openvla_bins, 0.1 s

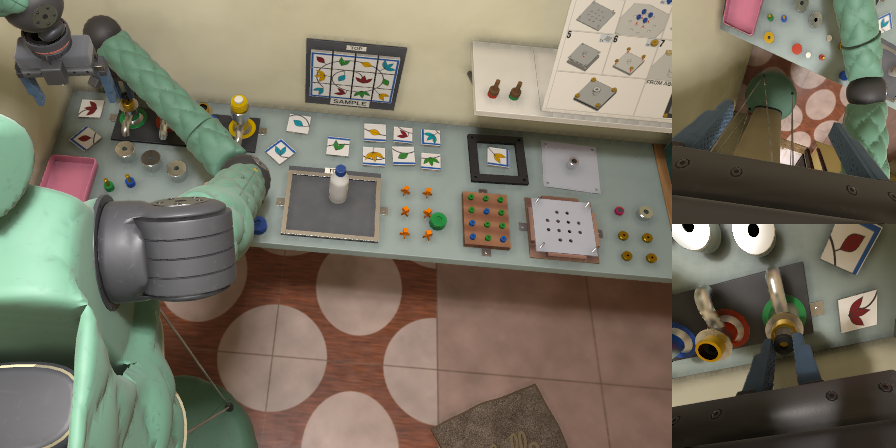R -564 -348 1620, -6 48 87, -100 -9 -2, 21. L -456 -225 1065, -6 48 88, 99 -6 10, 110. Camera 2200, 6 -48 -88

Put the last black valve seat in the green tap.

128 130 130 128 128 128 36 128 128 128 128 128 128 255
